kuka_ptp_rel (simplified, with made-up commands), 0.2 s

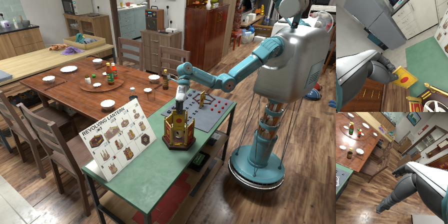R joints 121 21 -60 83 77 -115 57, 460 -108 691, 0 0 -100, 100 0 0, 96, tips 15 -12 123, 21 106 124, 4 106 125. L joints 25 46 58 70 -34 -100 55, 156 803 302, -3 4 -100, 71 -71 -5, 0, tips 16 -40 124, 22 -54 125, 4 -54 125. Torso joints 404. Base. Camera -550 1433 927, 65 -51 -55, -62 -79 0

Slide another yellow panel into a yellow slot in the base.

L: PTP_REL {A1 -1.24, A2 -3.18, A3 0.73, A4 -4.47, A5 -1.10, A6 5.43, A7 5.45}
L: GRIP(0.2)
